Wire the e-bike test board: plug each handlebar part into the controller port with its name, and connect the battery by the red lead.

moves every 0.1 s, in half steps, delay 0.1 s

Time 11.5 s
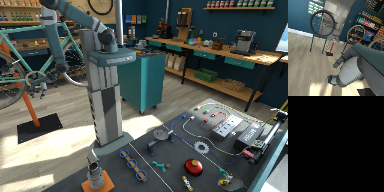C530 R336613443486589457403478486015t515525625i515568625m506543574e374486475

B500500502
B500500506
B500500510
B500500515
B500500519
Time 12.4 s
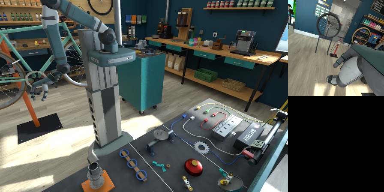C530 R343613435490589456405478477015t515525625i515568625m506543574e378486471

B500500539
R501500498 B500500542
B500500546
B500500550
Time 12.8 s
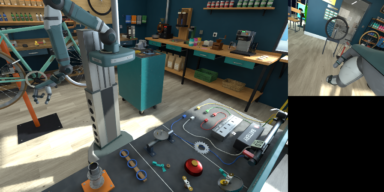C530 R354613427495589456408478467015t515525625i515568625m506543574e384486467

B500500554
B500500557
B500500560
B500500564
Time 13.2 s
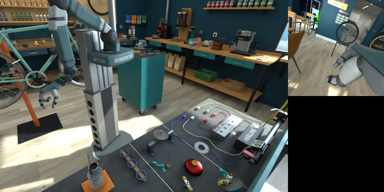C530 R373613415503589455416479451015t515525625i515568625m506543574e396486460

B500500567
B500500569
R502500501 B500500572
B500500575
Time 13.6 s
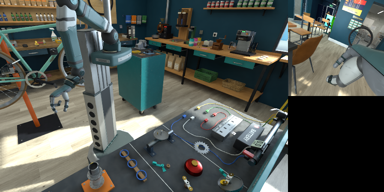C530 R392613408511589457425478437015t515525625i515568625m506543574e406486456

B500500577
B500500579
B500500582
B500500584
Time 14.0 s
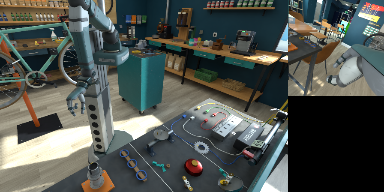C530 R419613404520589460441479422015t515525625i515568625m506543574e421486453

B500500585
B500500587
B500500589
B500500590
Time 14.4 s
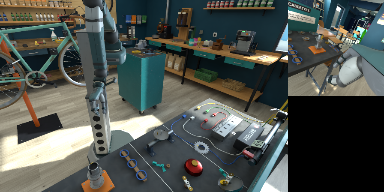C530 R452613407530589467465479409015t515525625i515568625m506543574e443486456

B500500590
B500500592
R502500501 B500500593
B500500593
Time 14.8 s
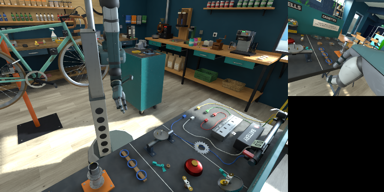C530 R478613416537589475487479403015t515525625i515568625m506543574e456486460

B500500593
R500498500500500500500 B500500593
B500500593
B500500593
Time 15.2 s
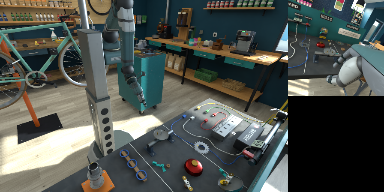C530 R508613436543589487516479404015t515525625i515568625m506543574e475486474

B500500593
B500500592
B500500590
B500500589
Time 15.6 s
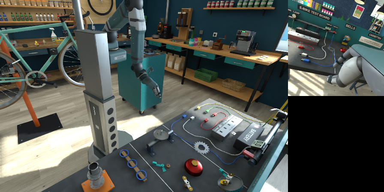C530 R526613458545589497538479410015t515525625i515568625m506543574e484486485

B500500588
B500500587
B500500585
B500500583
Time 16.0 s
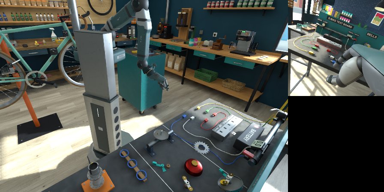C530 R540613485544589509559479422015t515525625i515568625m506543574e492486501

B500500580
B500500579
B500500576
B500500574
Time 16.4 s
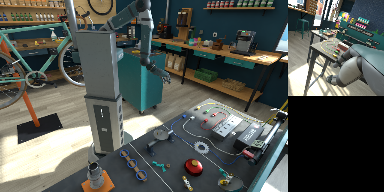C530 R546613515540589519577479440015t515525625i515568625m506543574e496486521

B500500571
B500500568
R500500500 B500500565
B500500562
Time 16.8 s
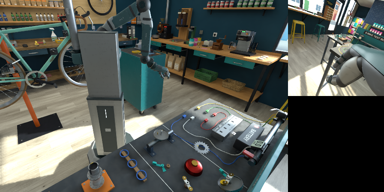C530 R545613539536589527587479456015t515525625i515568625m506543574e495486535

B500500559
B500500555
R500500500 B500500552
B500500548
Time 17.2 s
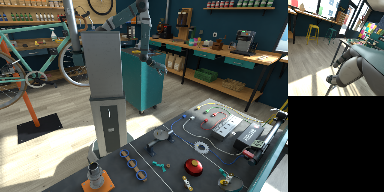C530 R542613556531589532593479469015t515525625i515568625m506543574e493486544

B500500545
B500500541
R500500500 B500500537
B500500532
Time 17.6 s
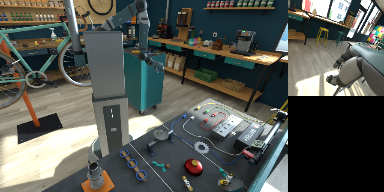C530 R537613571527589536596479481015t515525625i515568625m506543574e490486552

B500500529
B500500525
R500500500 B500500521
B500500516
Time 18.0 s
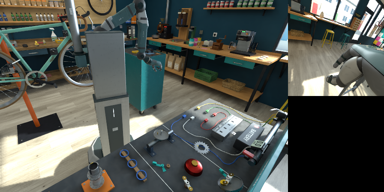C530 R532613580524589538597479489015t515525625i515568625m506543574e487486559

R501500498 B500500512
B500500508
hold
B496500498
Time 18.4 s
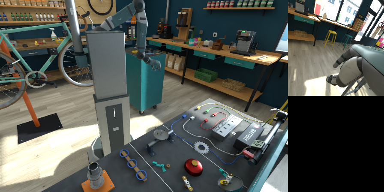C530 R531613583523589538597478492015t515525625i515568625m506543574e486486560

B487500491
B476500483
B465501475
R503500495 B456501468
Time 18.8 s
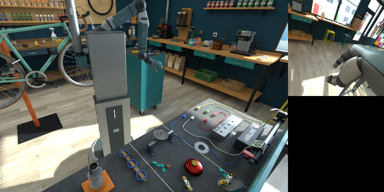C530 R537613571525590537597478488015t515525625i515568625m506543574e491486550

B447502463
B440502459
B434503455
B431503453
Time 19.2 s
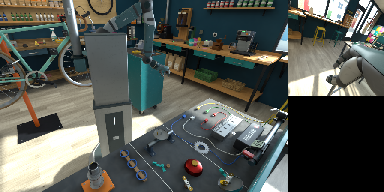C530 R551614535529590534595478476015t515525625i515568625m506543574e503486520

B429503451
R498498499500500500500 B429503451
B430503452
B434503454
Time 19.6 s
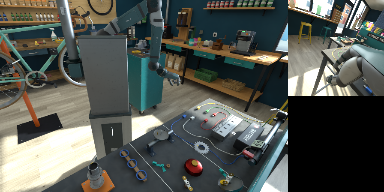C530 R562613490533590530590479463015t515525625i515568625m506543574e512486482

B439503459
B446502463
B454502470
R499500502 B464501476
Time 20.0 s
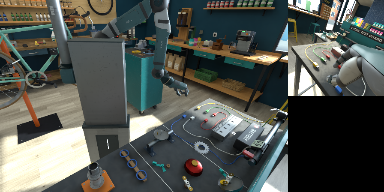C530 R566613454536590526586479453015t515525625i515568625m506543574e516486451

B475501483
R500500504 B486501491
hold
hold
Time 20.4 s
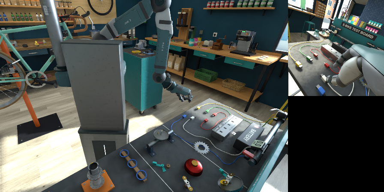C530 R566613443537589525584479451015t515525625i515568625m506543574e516486442

hold
hold
hold
R497514496508508498500 B500500500
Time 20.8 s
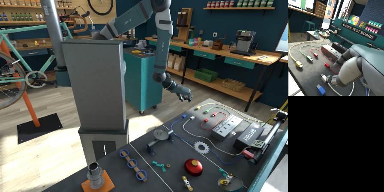C530 R566613443537590525584479451015t515525625i515568625m506543574e516486442

R497530494517516493500
R497544489524520490500
R496550486526522489500
R493552487529524488500
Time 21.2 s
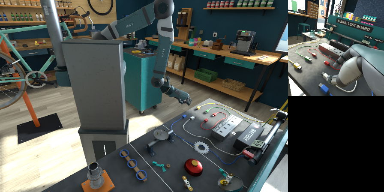C530 R566621442546583532576482438015t515525625i515568625m506543574e522496440

R491552486530524486500
R492552485530524486500
R492552485529522488500
R493550487527520487500
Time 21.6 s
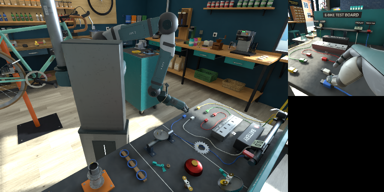C530 R565631439559570540563491423015t515525625i515568625m506543574e527512437

R493548487527520487500
R494538490522516489500
R498526492515510492500
R498514495
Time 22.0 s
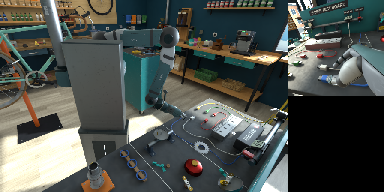C530 R564638438568560543554499416015t515525625i515568625m506543574e529522435

R499504497503502499500
hold
hold
R519504499
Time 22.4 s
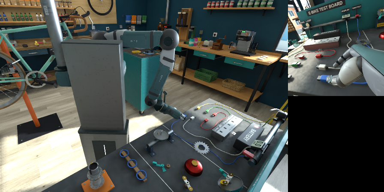C530 R564639437569558543553500415015t515525625i515568625m506543574e529525435

R539508496
R552510496500498500500
R556512498
R548514503499496502500
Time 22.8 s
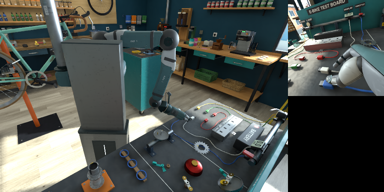C530 R574641437569558544554500416015t517525625i515568625m506543574e529525436

R536520508
R527518510500496500500
R519514510
R510508507
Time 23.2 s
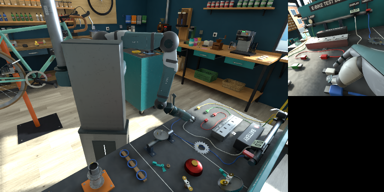C530 R580644439567558545555501417015t516525625i515568625m506543574e530528437

hold
hold
Rt499506500i500496500
hold
Rt499506500
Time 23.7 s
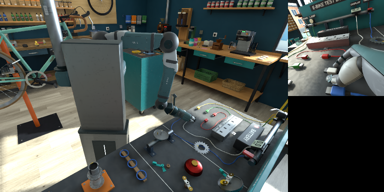C530 R580645439567558546556500417011t516529625i516566625m506543574e530529438

Rt499506500i500495500
Rt499505500
Rt499506500i500495500
Rt499506500i500494500
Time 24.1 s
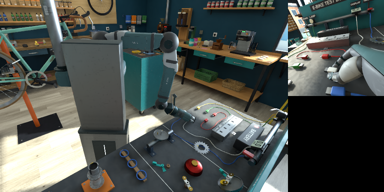C530 R581645439568558546556500417005t517533625i516563626m506543574e530529438

Rt499502499i500498499
Rt499507497i501492497m500500499
Rt500513495i502487495m500500497
Rt500517494i502484495
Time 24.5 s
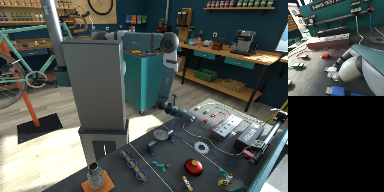C530 R581645439567558546556500417003t517535625i516562625m506544574e530529438

Rm500500497
Ri502485495m500500497
Rm500500497
Rm500500497
hold
Rm500500497
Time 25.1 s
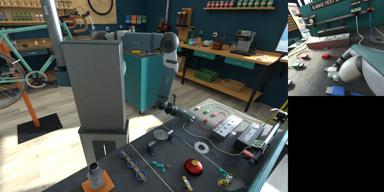C530 R581645439567558546556500417001t517535624i516561625m506544568e530529438

R500490500495498502500t501523491i503478491m500500497
R500468500487494502500t501525489i503476489m500500497
R504444500480490503500t502523491i504478491m500500497
R508430502476486503500t501515495i501485495
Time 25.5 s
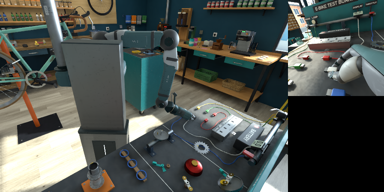C530 R581639439565562544559495420000t513537624i524560625m506544564e529522438

R519432503472484506500t504510497i493489496m500501498
R532446504469482506500t507510497
R542460502467480507500t507511497
R546470502467480507500i501488496
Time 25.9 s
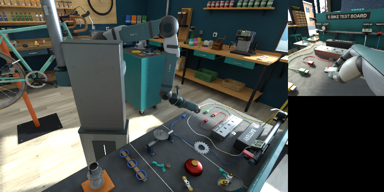C530 R585629439558572538568483428002t516536624i516561625m506545563e527511438

R549472501469480506500
R548474503469480506500t500512496
R546474502468480508500
R546472502468480508500
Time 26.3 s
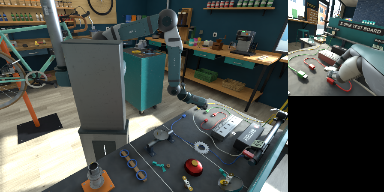C530 R596623439548584526579471446002t519536625i515561625m506545562e525504440

R546474502469480506500
R548474503468478505500
R548476503468478505500t499512496
R546474502469478506500
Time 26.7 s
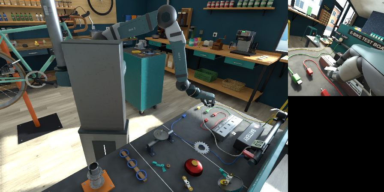C530 R605618439541590513588465467002t519536625i515561625m506545562e524500442

R545474501470480505500
R544474503472480506500
R538480502475482505500
R529486502482486504500
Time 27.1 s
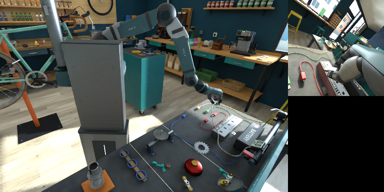C530 R614613439536593500592464487002t518536625i515561625m506545562e524499443

R515492501490492502500
R506496501496496500500t498512496
hold
hold
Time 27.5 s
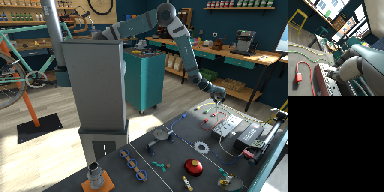C530 R616612439536593496593464492002t517536625i515561625m506545562e524499443

hold
hold
hold
B502500499
B505500496
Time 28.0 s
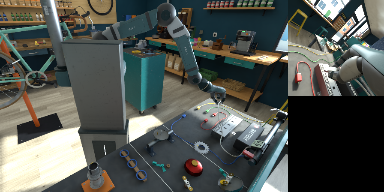C530 R616612439536593496593464492002t516536624i515561625m506545562e524499443

B510500492
B515500487
B519500483
B523500479
